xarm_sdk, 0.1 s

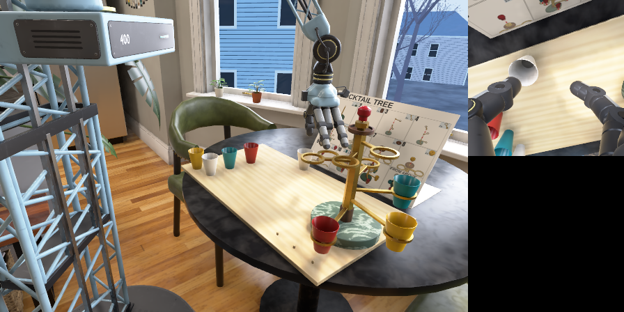R 609 425 159, 0 -1 -100, 34 -94 1, 66, tips 0 -46 176, 30 124 157, 0 44 178, -30 125 157. Base. Camera 452 -563 513, -11 91 -41, 99 12 -1
arm.set_servo_cartesian([609.1, 424.7, 159.4, 179.7, 0.4, 19.7])
arm.set_gripper_position(371)
arm.move_thumb(0.0, -46.0, 175.6)
arm.move_index(30.3, 124.5, 157.3)
arm.move_middle(0.0, 43.8, 177.8)
arm.move_ring(-30.3, 124.8, 156.8)
base.move(0.0, 0.0, 0.0)

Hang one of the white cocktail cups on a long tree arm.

arm.set_servo_cartesian([592.2, 454.0, 141.6, 179.8, -0.1, 20.2])
arm.set_gripper_position(373)
arm.move_thumb(0.0, -45.8, 175.7)
arm.move_index(30.3, 123.9, 157.6)
arm.move_middle(0.0, 44.1, 177.8)
arm.move_ring(-30.3, 124.8, 156.9)
